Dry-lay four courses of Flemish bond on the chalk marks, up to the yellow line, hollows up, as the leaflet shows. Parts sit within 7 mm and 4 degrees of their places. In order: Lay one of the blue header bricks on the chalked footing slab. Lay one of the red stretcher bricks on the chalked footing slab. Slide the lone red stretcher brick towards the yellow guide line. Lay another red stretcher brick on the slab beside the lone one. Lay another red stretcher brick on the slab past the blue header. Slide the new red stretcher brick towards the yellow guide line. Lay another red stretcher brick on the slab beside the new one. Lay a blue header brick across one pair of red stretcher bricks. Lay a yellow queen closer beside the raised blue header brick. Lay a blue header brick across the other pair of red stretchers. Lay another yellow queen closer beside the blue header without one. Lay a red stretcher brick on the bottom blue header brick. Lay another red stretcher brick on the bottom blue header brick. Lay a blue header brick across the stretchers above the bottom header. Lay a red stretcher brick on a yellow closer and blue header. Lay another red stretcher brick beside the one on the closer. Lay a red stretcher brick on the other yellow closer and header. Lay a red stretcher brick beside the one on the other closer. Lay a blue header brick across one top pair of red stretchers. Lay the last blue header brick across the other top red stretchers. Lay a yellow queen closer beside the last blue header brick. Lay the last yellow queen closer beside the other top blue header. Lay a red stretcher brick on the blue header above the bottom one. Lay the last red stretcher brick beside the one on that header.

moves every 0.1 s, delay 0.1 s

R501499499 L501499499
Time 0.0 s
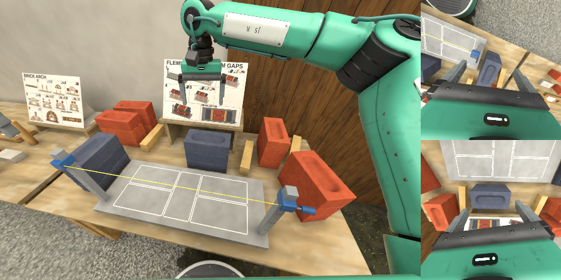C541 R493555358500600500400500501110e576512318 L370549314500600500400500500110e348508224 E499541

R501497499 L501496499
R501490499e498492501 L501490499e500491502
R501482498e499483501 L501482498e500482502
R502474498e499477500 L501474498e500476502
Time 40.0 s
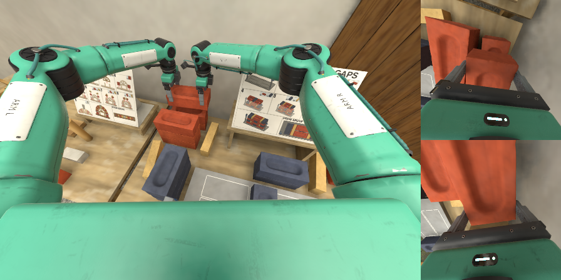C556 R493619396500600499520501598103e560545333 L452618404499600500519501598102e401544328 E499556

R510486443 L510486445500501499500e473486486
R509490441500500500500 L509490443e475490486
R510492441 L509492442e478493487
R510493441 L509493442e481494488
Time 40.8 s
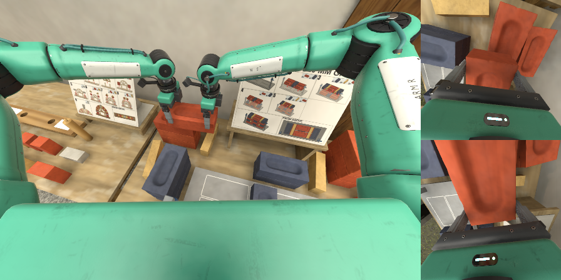C556 R500614350500600500522500598103e587532328 L459613359499600500520500598102e380534317 E499556

R503496483500500500500 L503495485e499499499
R503496489 L502495490e501499500
R502496494 Le500500500
hold
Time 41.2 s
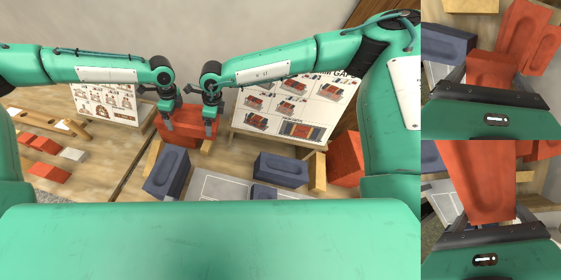C556 R501614344500600499522501598103e588531327 L460613354499600500521500598102e380534316 E499556

hold
R501496498
B499499500
B494492500
B486480500
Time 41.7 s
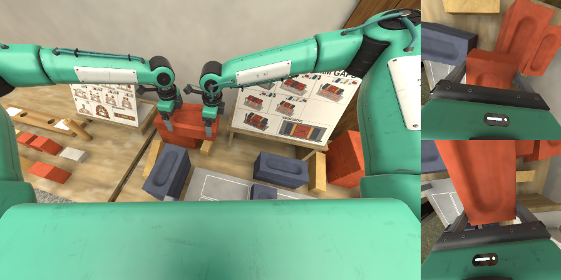C556 R501614344500600499522501598103e588531327 L460613353499600500521501598102e379534316 E499556

B477469500
L506492496 B473463500
B475465500
L500495499500500500500 B482474500
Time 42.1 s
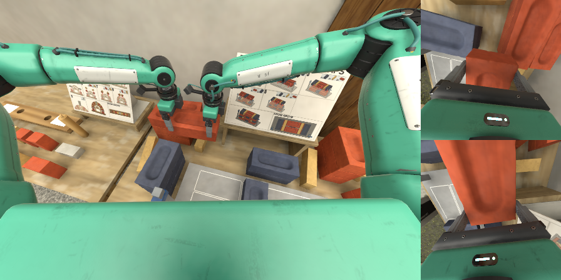C556 R501614343500600499522501597103e589531326 L461613353499600500521500598102e380534316 E499556

L495498503 B491489500
hold
hold
hold
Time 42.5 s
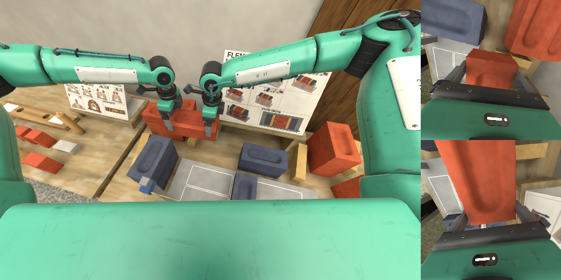C556 R500614345499600499522501598103e587531328 L459613354499600500521501598102e378534317 E499556

hold
hold
hold
hold
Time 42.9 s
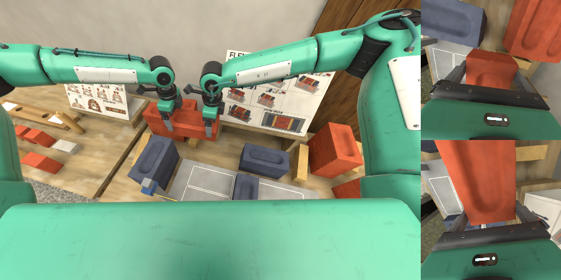C556 R501614344500600500522501597103e588531327 L460612353499600500521500598102e379534316 E499556

hold
hold
hold
R504497491500500500500 L504497491
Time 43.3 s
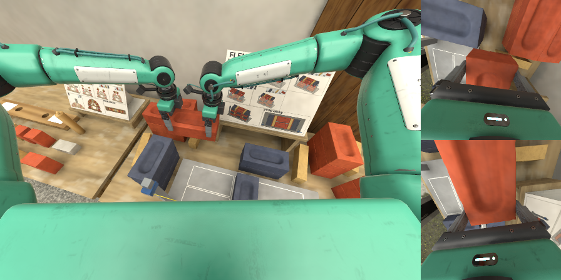C556 R501614344500600499522501597103e588531327 L460613353499600500521501598102e380534316 E499556

R507500483 L507500483
R511505471500501500500 L511505472500501500500
R514509462 L514509463
R515514455500501500500 L515514456500501500500e506506505
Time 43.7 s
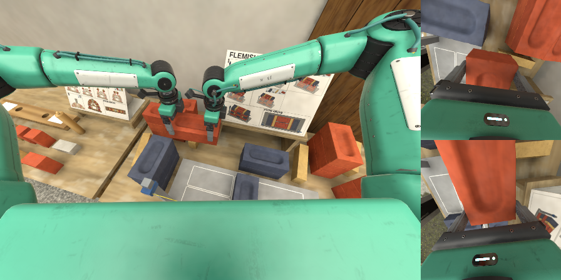C556 R503617336500600500523500597103e592532326 L463615346499600500522500598102e380536316 E499556

R514516453 L515516455500501500500e507506506
R513519453499501500500 L513518454499502500500e509509507
R511520454499501500500 L512519455e509512508
R511521453499501499500 L511521454e511513509
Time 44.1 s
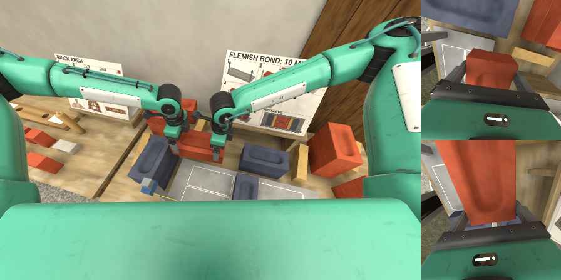C556 R508625317499600500525500597103e594536326 L468624328499600500523500597102e383539320 E499556

R510521454499501499500 L510521455500502499500e512514509
R508522454499502499500 L509521455e514516510
R507521456 L508520457500502500500
R506519460 L507517461
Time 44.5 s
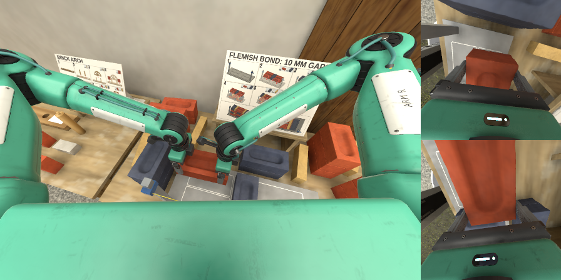C556 R512637299500600500526500597103e590545329 L472636310499600501525500597102e389547324 E499556

R504515467500501500500 L505513467
R503509475e489513503 L504508476500501499500
R502505482 L503505482
R500502488 L501502488
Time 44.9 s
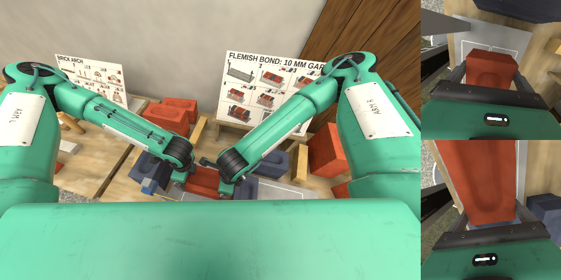C556 R513643287500600500527500596103e585552331 L473643299499600501526499597102e394554327 E499556

R500501492 L501500492
R500498496 L501497496500501500500
hold
R500496499
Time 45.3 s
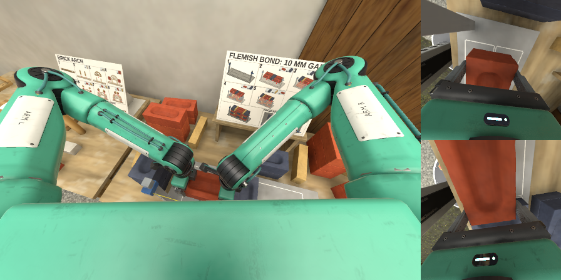C556 R513645284500600500528500596103e584554331 L474644296499600501526500597102e395556327 E499556

hold
R500498499 L501497498
R500505499500500500500 L501504499
R500514499 L500513499
R499526499e497519500 L500526499
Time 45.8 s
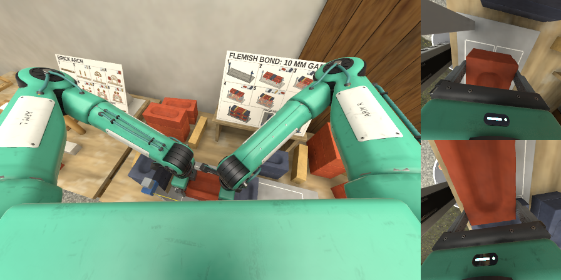C556 R513646284499600500528500596103e585555331 L474646296499600501526499597102e395557327 E499556

R500534499e496525499 L501534499e505522500
R501532498e499524498 L502532498
R503525498e501519497 L504524498
R503516498e501511498 L504515497
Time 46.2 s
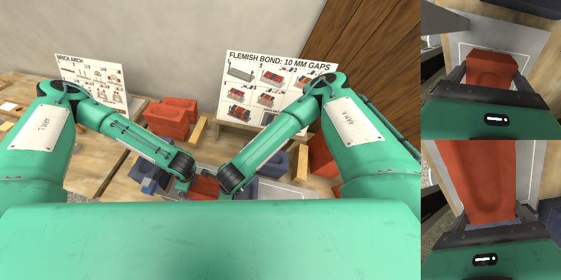C556 R514660284499600500528500596103e583565330 L474659296499600501526500596102e397566327 E499556

R501512498500501500510e499507499 L503511498500501500510
R500506499500500500503e498503499 L501505498500501500503
Re501500500
hold
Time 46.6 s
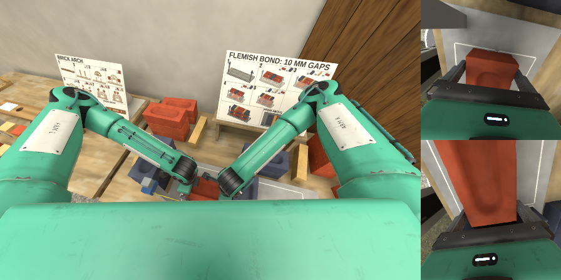C556 R514666284499600500528500596107e583570330 L475665296499600501527500596105e399570327 E499556

hold
hold
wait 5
R499499499
hold
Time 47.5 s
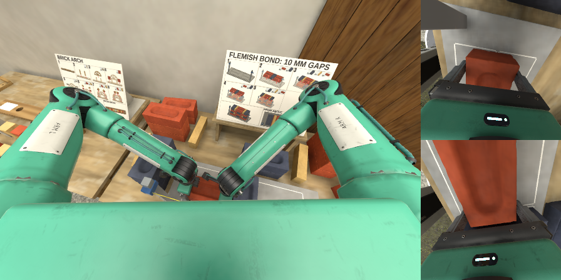C556 R514666284499600500528501596106e583570330 L475665296499600501527500596105e399570327 E499556

hold
hold
R500483500 L500483499
R502467501 L500466500
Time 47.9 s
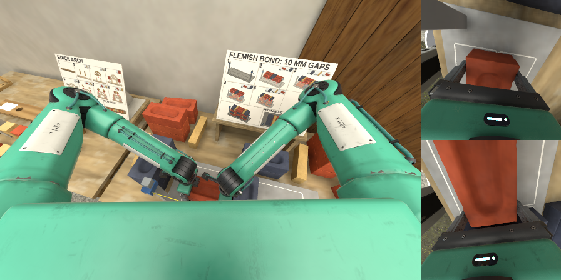C556 R514666284499600500528501596106e583570330 L475665296499600501527500596105e399570327 E499556

R508461511500501500500 L498458505500499500500
R513466524e526457496 L496461508500499500505
R510472539500501500500 L497467506500498500500
R502477547 L499475501
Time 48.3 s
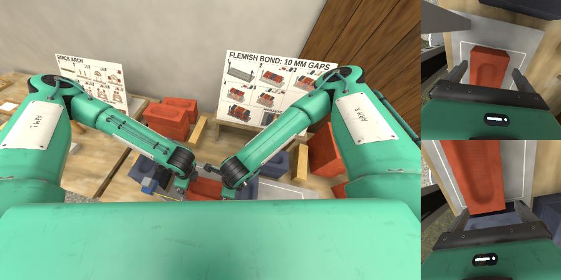C556 R517651291499600500529501596106e592552329 L473648299499600501526500597110e394557327 E499556

R490481550500501499500 L503483498
R480482549e491480501 L506489496
R473484547e483484504 L509494495
R469484546e479488505 L510497494
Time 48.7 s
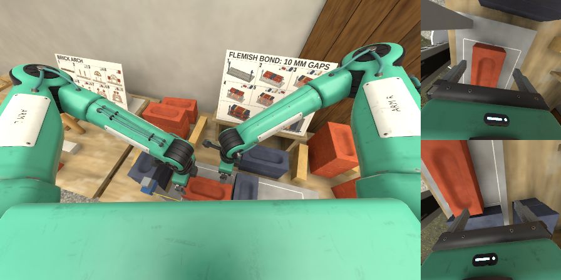C556 R514644309500600499530501595106e593544328 L475642298499600501525500597110e395554327 E499556

R468484543e478493506 L511498494e514499506
R467484543e477496506 L511499495
R466485543e475498506 L512499495
R464486543 L512500495500501500500
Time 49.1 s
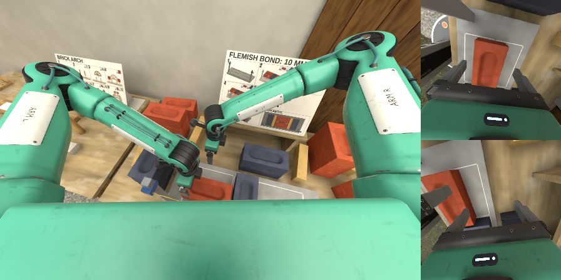C556 R501638329500600499530501595106e584541330 L479642296499600501525500597110e401554329 E499556

R465485541501499500500 L512500495
R465485541 L512501495
R465485541 L512501495
R464485541 L512502495
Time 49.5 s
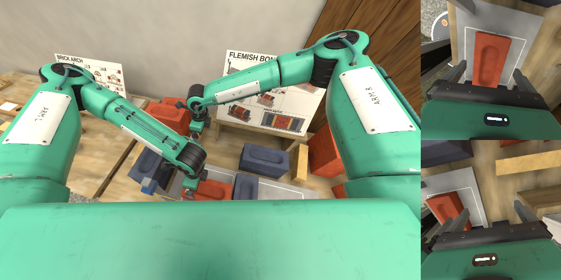C556 R485631349500600499529501596106e568542333 L485642294499600501526500597110e408556332 E499556

R464486541 L512502495500501500500
R465486540 L512502495
R466486539501499501500 L512502495
R469487536 L511502496
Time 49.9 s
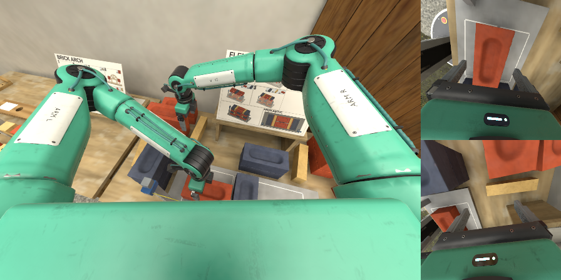C556 R472626365500600499529501596106e555544334 L489643292499600500527500596110e413558333 E499556

R475490530 L509501496
R480492522501500500500 L507500496500501499500
R486494516 L506500497
R491496511 L504500497
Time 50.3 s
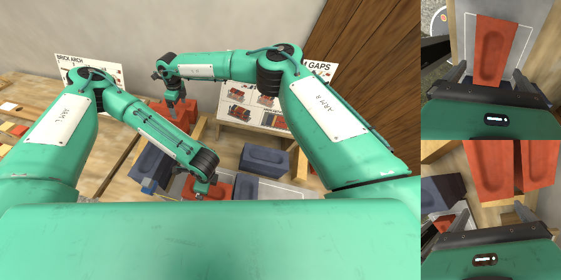C556 R461622378499600499528501596106e540547332 L493644291499600500527500596110e418560333 E499556

R495497507 L503500498
R497497504 L502500498
R499498502
hold
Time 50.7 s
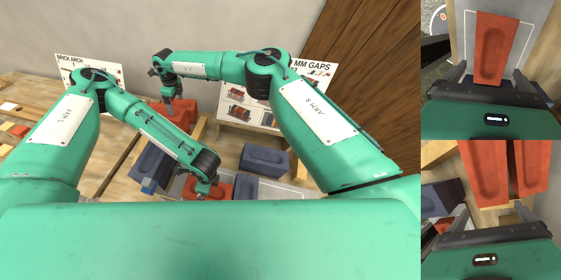C556 R458621382500600499528501596106e534548331 L494644291500600500528500596110e419560333 E499556

hold
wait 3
R501498498
hold
hold
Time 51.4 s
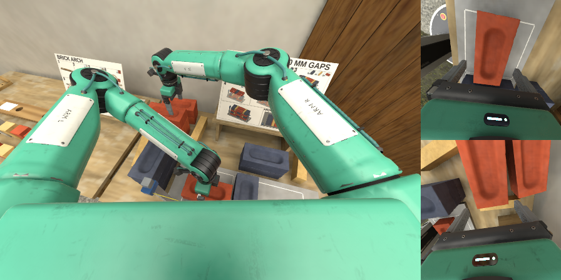C556 R457621382500600500528500596106e534548331 L494644290500600500528500596110e419560333 E499556

hold
L501507500
L501516500
L502527499501499501500
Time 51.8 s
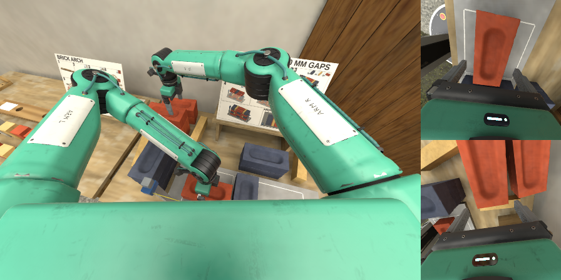C556 R457620382500600500528500596106e534548331 L494646291500600500528500596110e419561333 E499556

R501499499 L502533499e506522498
L501532499e503519498
L501526499e501515498
L501519499
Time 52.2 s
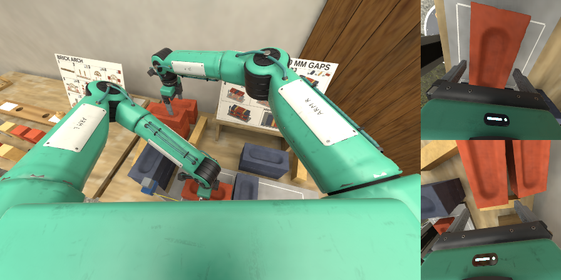C556 R457621382500600500528500596106e534548331 L494661291499600501527499596110e421571332 E499556

L501512499
hold
L500501499
hold
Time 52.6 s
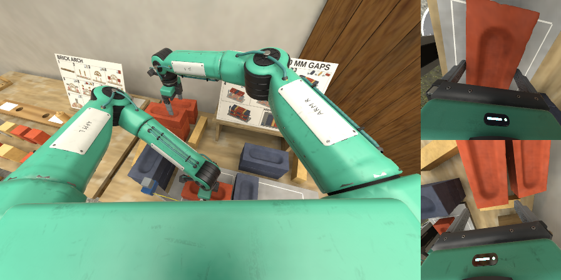C556 R457621382500600500528500596106e534548331 L494664291499600501527499596110e422574332 E499556

L500500499500500500460
L501500499500500500460
L501500499500500500460
L501500499500500500490
L501500499500500500490
L501500499500500500490
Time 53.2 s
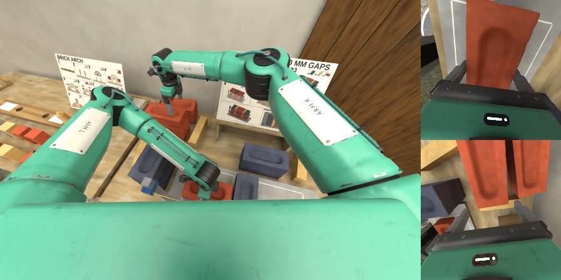C556 R457621382500600500528500596106e534548331 L494664291499600501527499596102e422574332 E499556

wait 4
L498499491
L496499482
L493498472
L492498469
R501498498 L493498474
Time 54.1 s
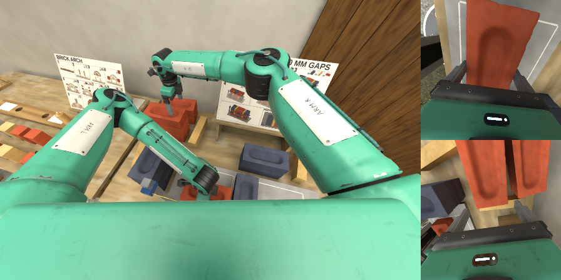C556 R457621382500600500528501596106e534548330 L492664284499600501526499596102e422577331 E499556

L496497482500501500510
L498497490500501500503
L500498495
hold
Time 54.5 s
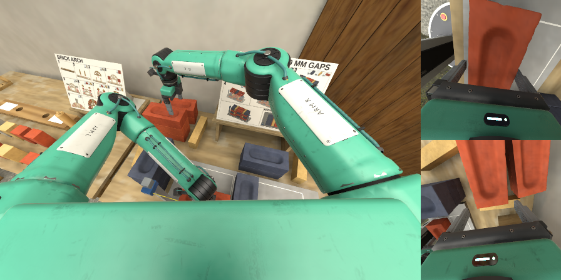C556 R458621382500600500528500596106e534548331 L490664279499600501527499596110e423579331 E499556

hold
hold
hold
hold
R501499498500500500505 L500485496
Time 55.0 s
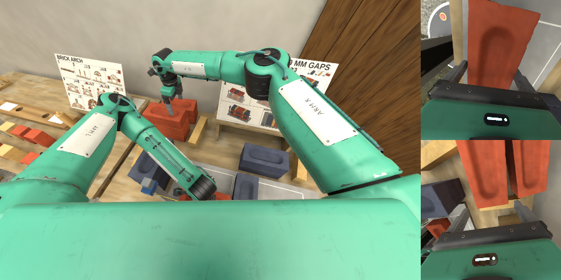C556 R458621382500600500528500596106e534548331 L491664279499600502527499596107e423579331 E499556

L500470498e498478505
R502498499 L502463509e494468506
R503498499 L504463522500502500504e488463505
R504498501 L499468535e477462501
